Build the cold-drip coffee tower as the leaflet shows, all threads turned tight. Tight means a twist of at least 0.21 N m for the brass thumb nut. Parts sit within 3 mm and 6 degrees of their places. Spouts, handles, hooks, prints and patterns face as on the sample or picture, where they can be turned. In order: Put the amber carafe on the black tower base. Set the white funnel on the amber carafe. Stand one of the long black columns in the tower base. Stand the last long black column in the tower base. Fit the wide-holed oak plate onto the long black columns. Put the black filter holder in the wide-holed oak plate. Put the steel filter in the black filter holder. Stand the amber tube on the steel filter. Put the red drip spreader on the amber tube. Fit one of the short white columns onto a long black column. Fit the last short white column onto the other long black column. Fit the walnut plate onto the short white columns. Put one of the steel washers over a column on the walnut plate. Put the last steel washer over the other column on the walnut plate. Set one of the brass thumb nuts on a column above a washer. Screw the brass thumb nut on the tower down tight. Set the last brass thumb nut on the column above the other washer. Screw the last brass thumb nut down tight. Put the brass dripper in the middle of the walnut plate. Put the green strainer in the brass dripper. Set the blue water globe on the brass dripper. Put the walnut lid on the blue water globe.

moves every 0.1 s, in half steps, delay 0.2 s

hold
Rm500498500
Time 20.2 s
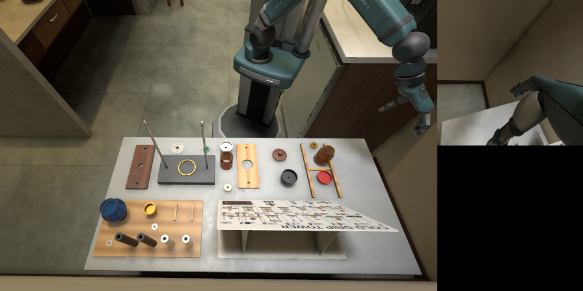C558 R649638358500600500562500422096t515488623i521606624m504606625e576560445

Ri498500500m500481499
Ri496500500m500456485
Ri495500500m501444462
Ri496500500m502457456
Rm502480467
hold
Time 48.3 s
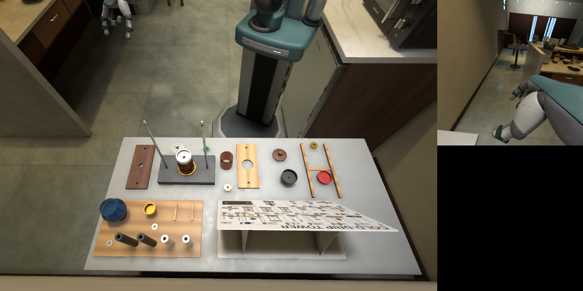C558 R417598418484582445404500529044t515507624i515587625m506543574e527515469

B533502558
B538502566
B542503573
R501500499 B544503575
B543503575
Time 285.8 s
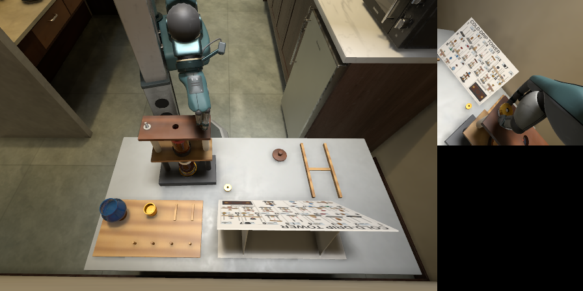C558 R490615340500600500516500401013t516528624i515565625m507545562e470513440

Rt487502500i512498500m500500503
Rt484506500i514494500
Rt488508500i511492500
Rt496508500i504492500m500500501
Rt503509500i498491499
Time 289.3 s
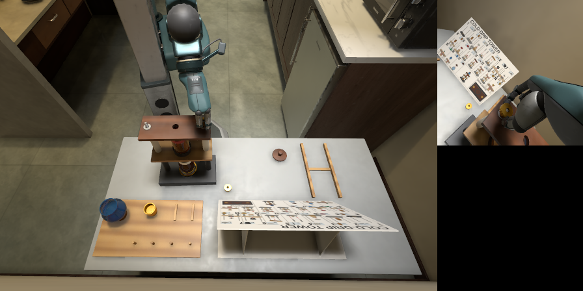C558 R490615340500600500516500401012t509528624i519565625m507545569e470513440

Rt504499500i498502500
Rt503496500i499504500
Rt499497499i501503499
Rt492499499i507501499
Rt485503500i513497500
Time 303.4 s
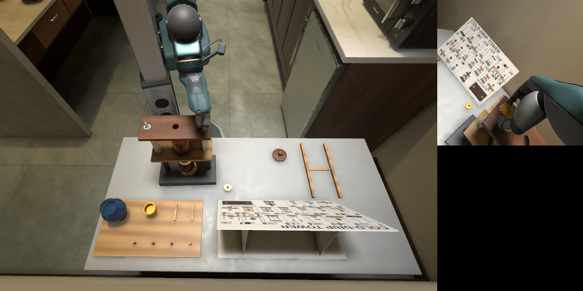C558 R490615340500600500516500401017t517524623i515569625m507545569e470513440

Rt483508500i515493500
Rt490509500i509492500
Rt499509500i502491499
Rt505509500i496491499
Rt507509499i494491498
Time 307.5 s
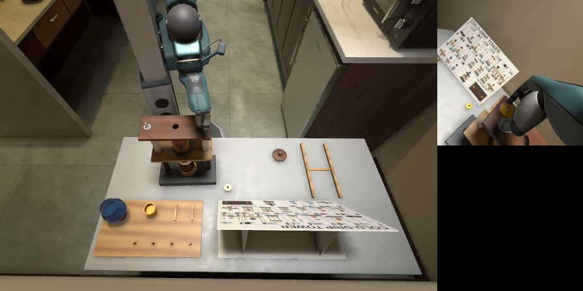C558 R490615340500600500516500401018t511524624i521569625m507545569e470513440

Rt500509500i500491499
Rt506510500i495491499
Rt508506500i494493499
hold
R500500500t508505499i495495498
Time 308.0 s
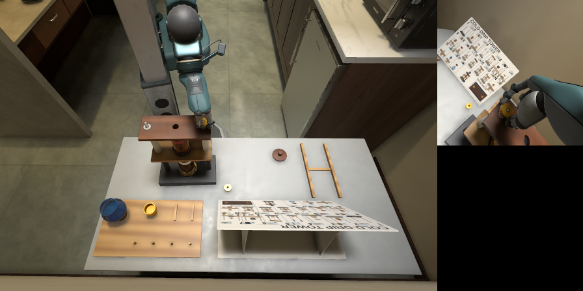C558 R490616340500600500516500401004t500533624i531560625m507545569e470513440

Rt509504499i495495498
Rt510504498i493496497
Rt511504498i492495497
Rt512506498i492495497
Rt512507498i493493498
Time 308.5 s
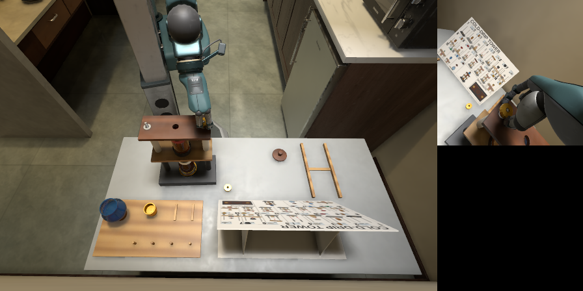C558 R490616340500600500516500401009t504530624i525563625m507545569e470513440

Rt511508498
Rt507501500i497500500
Rt504499500i499502500
Rt502496500i499504500
Rt499497500i501503500
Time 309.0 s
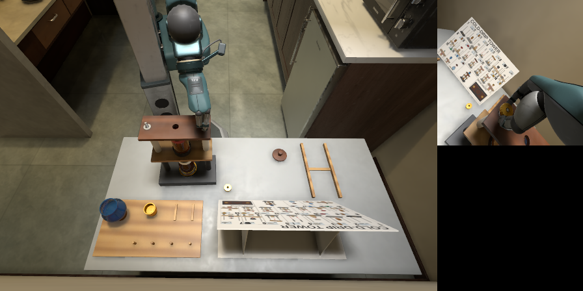C558 R490616340500600500516500401014t516527624i516566625m507545569e470513440

Rt492499500i507501500
Rt485503500i513497500
Rt483507499i516493499
Rt488508499i511492499
Rt497509500i503492499
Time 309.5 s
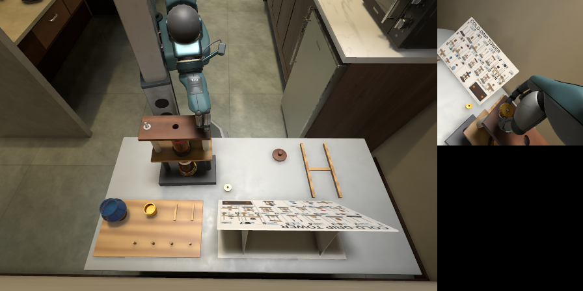C558 R490616340500600500516500401018t510524624i522569625m507545569e470513440

Rt504509500i496491499
Rt507509499i494491498
Rt507506500i495494499
Rt507505499
Rt509504499i495495498
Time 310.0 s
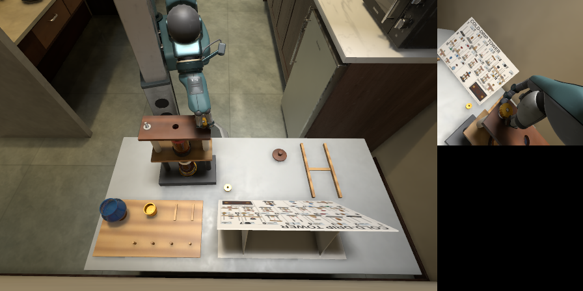C558 R490615340500600500516500401004t501533624i530560625m507545569e470513440

Rt510504499i494496498
Rt511504499i492496498
Rt512505499i492495498
Rt512506498i492494497
Rt511508498
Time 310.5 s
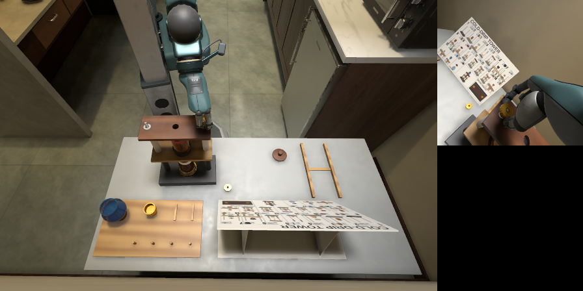C558 R490616340500600500516500401009t505530624i525563625m507545569e470513440

Rt509509498
Rt505500499i498501500
Rt503497499i498504500
hold
Rt495498500i504502500
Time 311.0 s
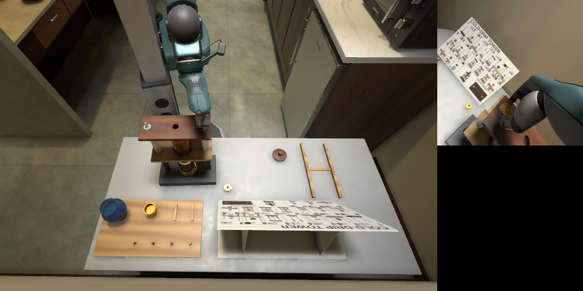C558 R490616340500600500516500401014t515527624i516566625m507545569e470513440

Rt488501500i511499500
Rt483505500i516494500
Rt485508500i514493500
Rt493509500i506492499
Rt502509500i499491499
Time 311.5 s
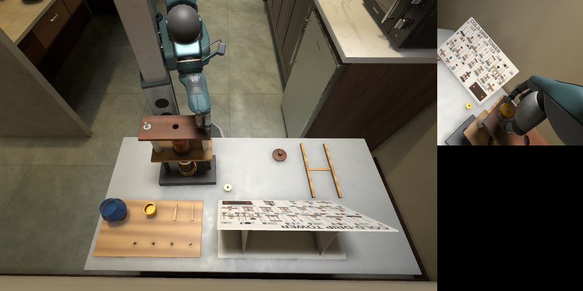C558 R490616340500600500516500401016t506525624i525568625m507545569e470513440

Rt507510499i495490498
Rt508506500i495493499
Ri495494498
Rt508504499i495495498
Rt509504499i494495498
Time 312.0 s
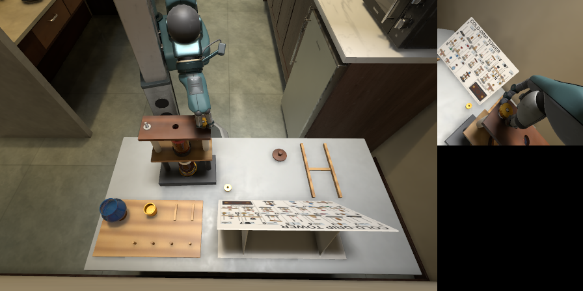C558 R490615340500600500516500401004t501533624i530560625m507545569e470513440

Rt511504499i493496498
Rt512504498i492496497
Rt513506498i492495497
Rt512507498i493493498
Rt510508498
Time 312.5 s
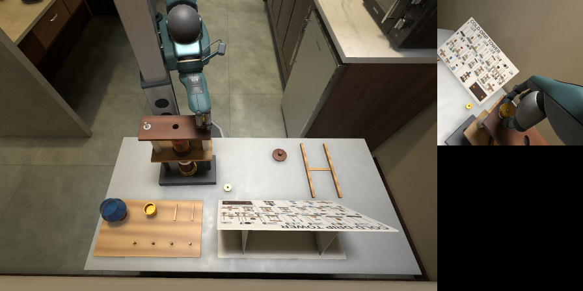C558 R490615340500600500516500401010t506529624i523564625m507545569e470513440

Rt506501500i497500500
Rt504498500i499502500
Rt502496499i499504499
Rt498497499i502503499
Rt490499500i508501500
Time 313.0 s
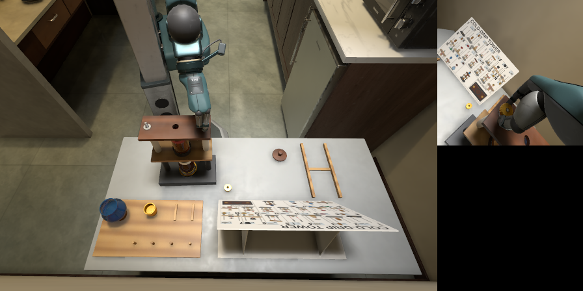C558 R490616340500600500516500401015t516526624i515567625m507545569e470513440

Rt484504500i514496500
Rt483508500i515493500
Rt490509500i510492500
Rt499509500i502492499
Rt505509499i496491498
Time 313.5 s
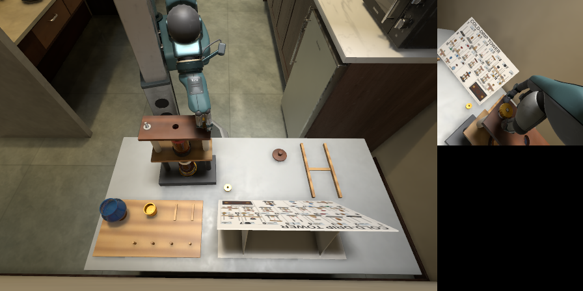C558 R490616340500600500516500401014t503526624i528566625m507545569e470513440

Rt507509499i494491498
Rt507505500i495494499
Rt507504500i495494499
Rt508504499i494495498
Rt510504499i493496498
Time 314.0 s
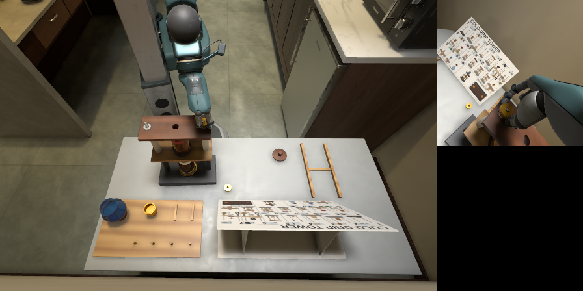C558 R490616340500600500516500401004t501533624i530560625m507545569e470513440

Rt512504498i493496497
Rt512505498i492495497
Rt512507498i493494498
Rt511508498
Ri497492498
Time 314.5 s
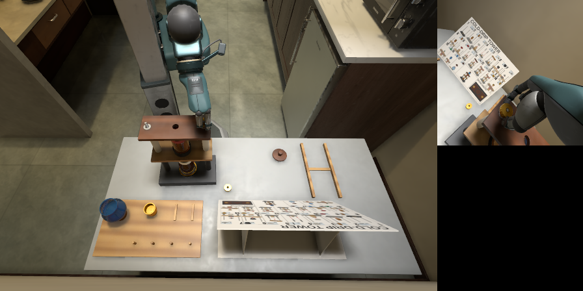C558 R490616340500600500516500401012t508528624i522565625m507545569e470513440

Rt504499500i498501500
Rt502496500i498504500
Rt500496500i500504500
Rt494498499i506502499
Rt487502499i513498499
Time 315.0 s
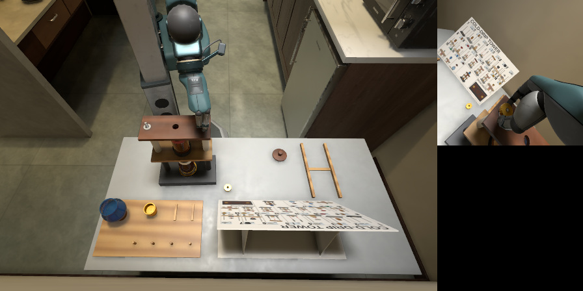C558 R490616340500600500516500401016t517525624i515567625m507545569e470513440

Rt483507500i516494500
Rt487509500i512492500
Rt495509500i505492500
Rt503509500i498491499
Rt506509499i494491498
